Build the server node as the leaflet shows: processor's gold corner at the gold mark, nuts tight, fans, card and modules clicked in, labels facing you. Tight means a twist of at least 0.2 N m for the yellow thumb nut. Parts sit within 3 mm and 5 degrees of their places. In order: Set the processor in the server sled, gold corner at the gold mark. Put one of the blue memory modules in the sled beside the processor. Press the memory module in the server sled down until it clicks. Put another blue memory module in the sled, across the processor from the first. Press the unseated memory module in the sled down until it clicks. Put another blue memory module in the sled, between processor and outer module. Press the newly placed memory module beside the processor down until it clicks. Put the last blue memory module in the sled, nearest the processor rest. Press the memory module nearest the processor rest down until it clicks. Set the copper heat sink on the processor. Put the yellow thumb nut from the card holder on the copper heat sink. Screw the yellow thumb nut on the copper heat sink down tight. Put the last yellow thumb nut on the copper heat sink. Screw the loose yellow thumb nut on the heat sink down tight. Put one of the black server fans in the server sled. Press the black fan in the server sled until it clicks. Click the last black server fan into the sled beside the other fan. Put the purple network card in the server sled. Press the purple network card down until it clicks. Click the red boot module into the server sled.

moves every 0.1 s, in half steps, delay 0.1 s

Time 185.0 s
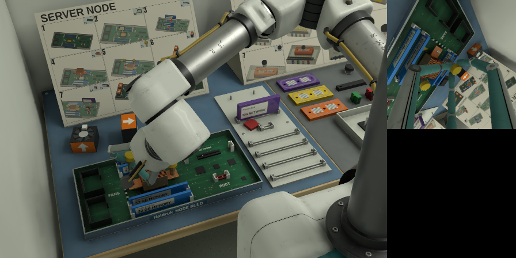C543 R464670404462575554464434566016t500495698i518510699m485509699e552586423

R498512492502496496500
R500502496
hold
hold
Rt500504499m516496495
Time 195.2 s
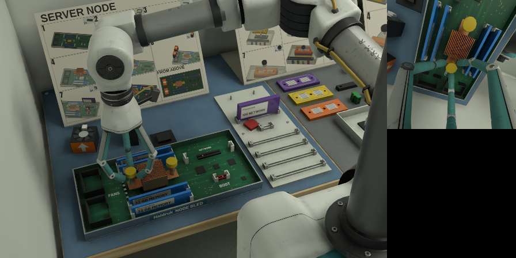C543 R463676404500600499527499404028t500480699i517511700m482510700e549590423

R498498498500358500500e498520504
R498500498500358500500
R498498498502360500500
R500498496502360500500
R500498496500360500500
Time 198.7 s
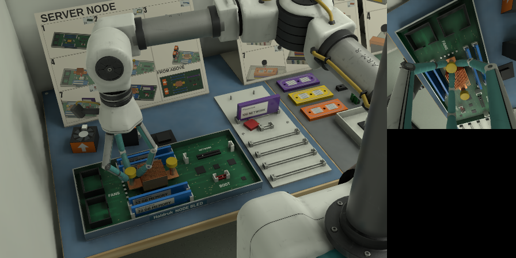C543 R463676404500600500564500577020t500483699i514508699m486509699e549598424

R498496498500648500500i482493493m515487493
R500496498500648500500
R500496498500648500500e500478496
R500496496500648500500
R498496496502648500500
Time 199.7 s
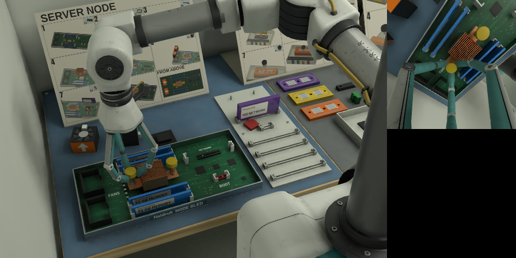C543 R463677404500600499540499408020t500483699i514508699m486508699e549591423

R498496498500648500500
R498496498500648500500
R498496498500648500500e495470490
R500496498500648500500
R500496498500640500500
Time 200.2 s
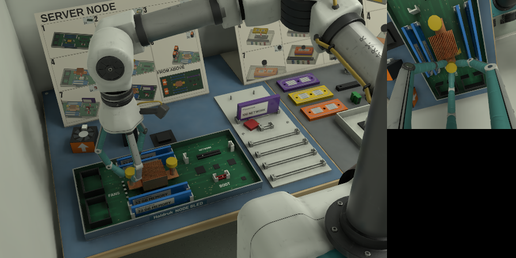C543 R463677404499600500442499418020t500483699i514508699m486508699e549586421

R500496498500602500500
R498496498500558500500
hold
hold
hold
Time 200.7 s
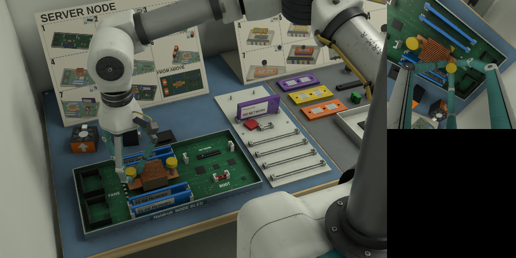C543 R463677404499600500408499460020t500483699i514508699m486508699e548582420

R500496498
R500496498500492500500t500506498i491496497m508493497
R500496498500476500500t500499500i500500501m501500500
R500496498500446500500i501500500m499500500
R500496498500408500500t500499500i501500500m499501500
R500498498500378498500t500499500i501500499
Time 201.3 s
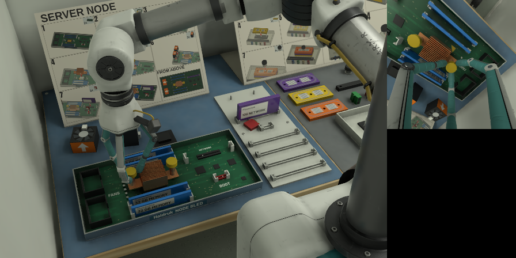C543 R463676404499600500413499451023t500482699i515509700m484509700e549583420

R498500498502362500500
R498500498502356500500
R500500498500354500500t500501500
R500498498500352500500
R500498498500352500500
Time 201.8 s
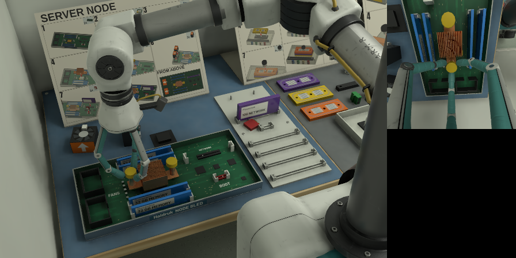C543 R463676404500600499485499401025t500481699i517510699m484509700e549588422

R498498496502352500500e498520504
R498498496502352500500
R498498496502352500500
R500498498500352500500
R500498498500352500500
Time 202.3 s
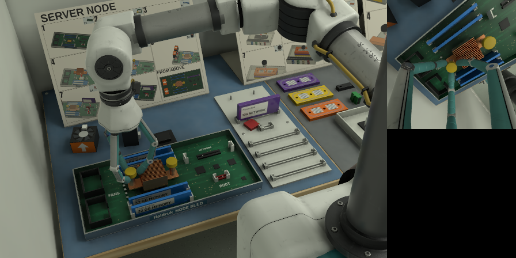C543 R463676404500600500577500436025t500482699i517509699m484509700e549593423

R500498498500352500500
R498500496500352500500
R498498496500352500500
R500500498500354500500
R500498498500354500500e500510502
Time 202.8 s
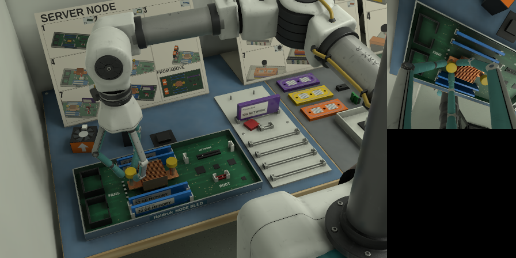C543 R463676404500600500595500532025t500481699i517509699m484509700e549597424

R500498498500352500500
R500498498502352500500
R500498496500352500500
R500498498500352500500
R498498498500352500500
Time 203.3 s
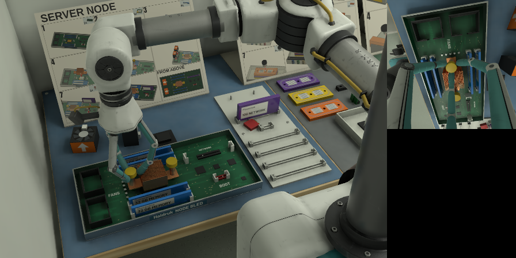C543 R463676404500600501523499597025t500481699i517509699m484509700e549599425

R498498498500352500500
R498498498500352500500
R500498498500352500500
R500500498500352500500
R500500498500352500500
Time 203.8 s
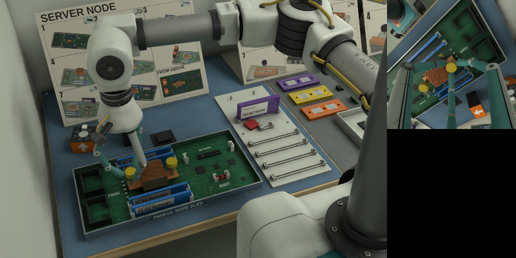C543 R463676404500600500429500570025t500481699i517509699m484509700e549602425

R498500498500386500500t500498501i496498501m505497500
R498498498500444500500
R500498498500516500500i501500500
R500498496500578500500t500505498i494496497m506497497e502490500
R500498496500618500500t500511497i488492495m512494495
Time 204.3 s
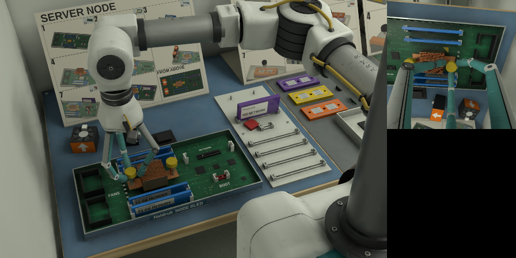C543 R463676404499600500401499514024t500480700i516509700m485508700e550604425

R500498496500638500500t500514495i482490493m517489492
R500498496500644500500t500510497i485493495m514490494
R500498496500646500500t500507498i488495496m511492495
R498498496500648498500
R498498496500648498500
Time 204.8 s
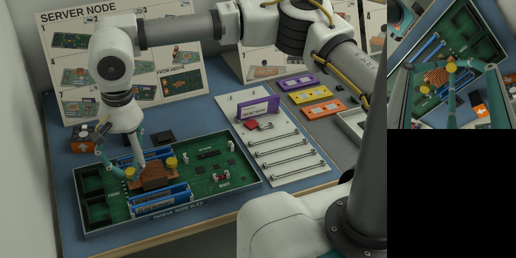C543 R463676404499600500449500586021t500483699i515508699m487509699e550601425

R498498498500648500500
R498498498502648500500
R498496498502648500500e498482496
R498498498500648500500
R498498498500648500500
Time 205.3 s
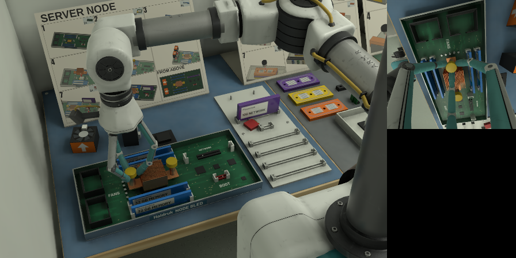C543 R463676404500600500546499589021t500483699i515508699m487509699e549599425

R498498498500648500500t500508498i488494496m513491495
R498496498500648500500m512492496
R498496498500648500500
R498498498500648500500t500509497i487493495m514490494
R500498498500648500500t500510497i485492494m516489493e500480496
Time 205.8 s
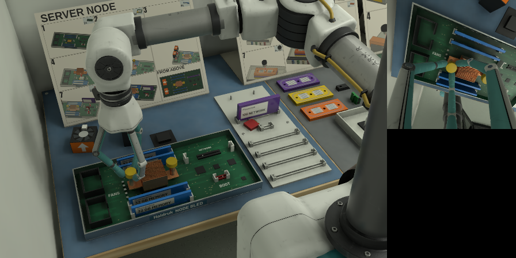C543 R463676404500600500600500507021t500483699i514509699m486509700e549596424

R498498498500648500500t500511496i483491493m518488492
R498496498500648500500t500509497i486492495m515490494
R500496498500648500500t500507498i488493496m513491495
R500496498500648498500t500508498i486492495m515490494
R500496498500648498500t500506498i488494495m512491495
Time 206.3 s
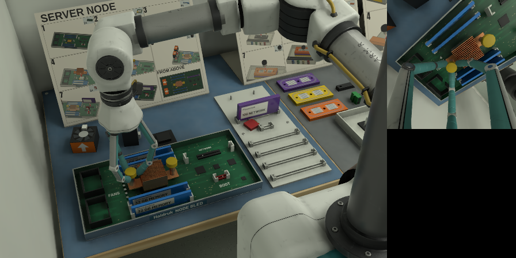C543 R463677404500600499558499418020t500483698i515508699m487509699e549592423

R500498498500648498500t500508498i486493495m514490495
R500498498500648500500t500507498i488494496m512491496
R500496498502648500500e497470490
R500496498500648500500t500509497i486493495m514490494
R500496498500648500500t500507498i488494496m512491495
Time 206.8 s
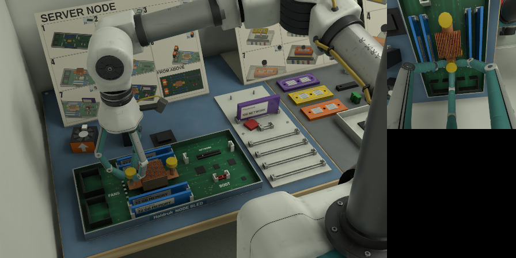C543 R463677404500600499461499408021t500483699i514508699m486509700e549587422

R500498498500624500500t500508497i486493495m514490494
R500496498500580500500t500507498i488495496m512492495
hold
hold
hold
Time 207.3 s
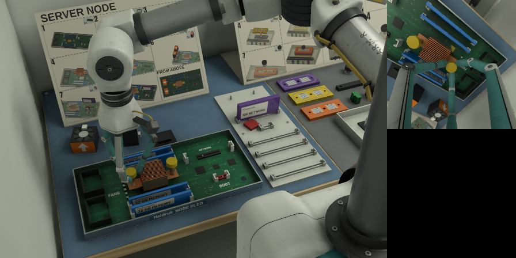C543 R463677404499600500409499459021t500483699i515508699m487509700e549583420

hold
R500496498500484500500t500505499i491496497m509493497
R500496498500464500500t500502500i497499499m503498499
R500496498500426500500t500499500i501500500m500501500
R500498498500392500500i502500500m499501500
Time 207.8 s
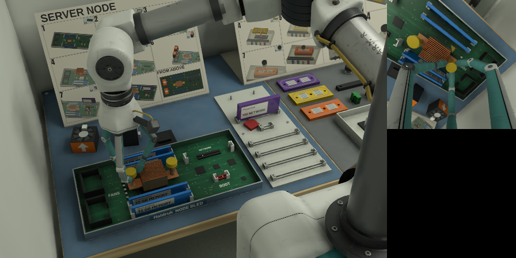C543 R463676404499600500411499454022t500482699i514509699m486509700e549583420

R500498498500368500500t500498500i502500500m499502500
R500500498500358500500
R500500498502354500500t500499500
R498498498502352500500t500501500
R498498496502352500500
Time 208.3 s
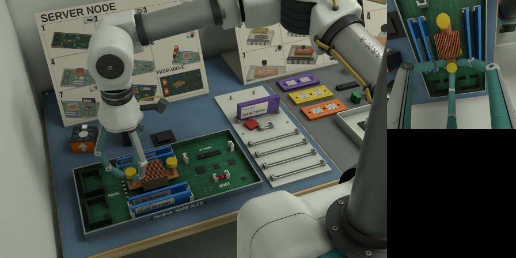C543 R463676404500600499475499403026t500480699i517510699m484511700e549589422

R498498498500352500500
R500500496500352500500
R500498498500352500500t500499500i501500500m498500500e498518504
R498498496500352500500
R498498496500352500500
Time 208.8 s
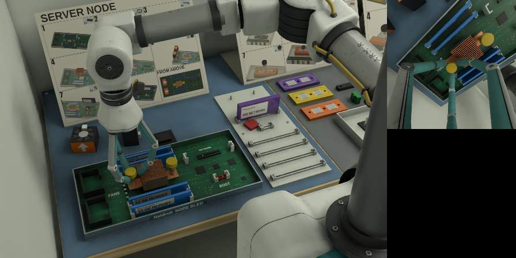C543 R463676404500600499570499428026t500481699i517510700m484511700e549593423

R498498498500352500500t500499500
R500498498502352500500i500501500
R500498498500352500500
R500498496500352500500
R498500498500352500500
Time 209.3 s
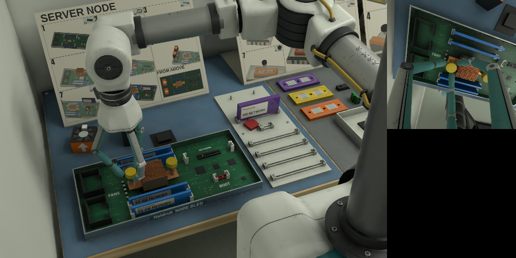C543 R463676404501600500597499522028t500480699i518510700m482511700e549597424

R498498498500354502500
R500498498500354500500
R500498496500352500500
R500498496500352500500e502508502
R498498498500352500500
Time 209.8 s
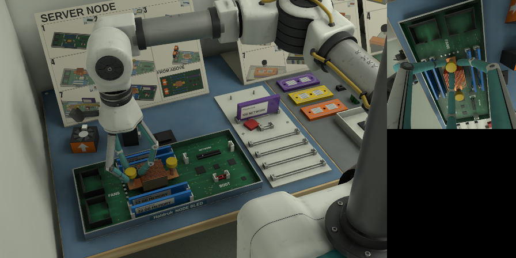C543 R463676404500600500532500595028t500480699i518511700m482511700e549600425

R500498498500352500500
R500500498500352500500
R500500498500352500500
R500498498500352500500
R498498498500352500500
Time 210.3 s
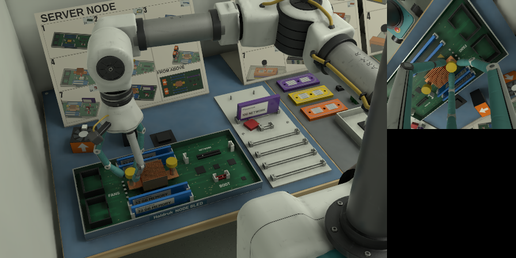C543 R463676404500600500436500577028t500480699i518511700m482511700e549602425

R498498498500362500500t500501501i498498500m503497500
R498500498500414500500t500504501i496497500m505496500
R498500496500478500500t500504500i496497500m505497499
R500500496500550500500t500506500i500499500m506497500
R500500496502600500500t500505498i495497498m507497498
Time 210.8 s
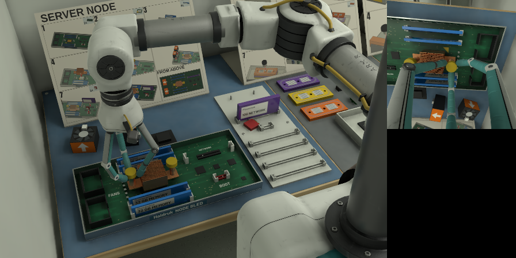C543 R463676404499600500401500511023t500482700i516509700m485508700e550604425

R500500496500630500500t500510496i488493495m513492495
R498500496500642500500t500514494i480490492m518488491e498486498
R498498496500646500500t500510497i485493495m512491494
R498498496500648500500t500510497i485493495m514490494
R498498496500648500500
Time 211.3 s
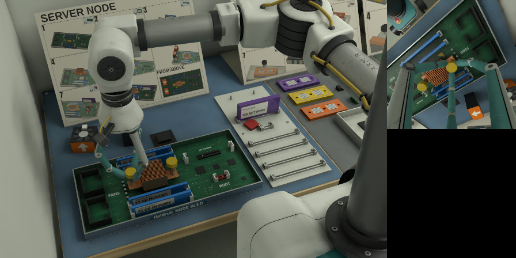C543 R463677404500600500440500580020t500483699i515508699m487508699e549602425

R498498498500648500500t500511497
R498498498500648500500t500512496i483492494m516490493
R498498498500648500500
R498498498500648500500
R498498498500648500500t500513496i483491494m517489493
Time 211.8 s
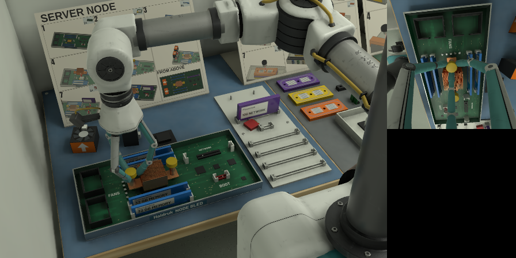C543 R463677404500600500537500593020t500483699i515509699m486508699e549600425

R498498498500648500500i482491494m518489493
R498498500500648500500e498482496
R498498500500648500500i482491493
R498496500500648500500
R498498498500648498500
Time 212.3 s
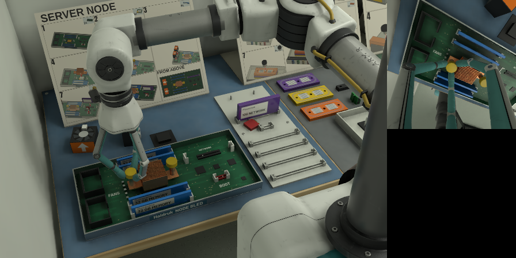C543 R463677404500600500598500517020t500484699i514509699m486508700e549597424

R498498498500648498500
R500498498500648498500
R500496500502648500500
R500496498502648500500
R500496498500648500500
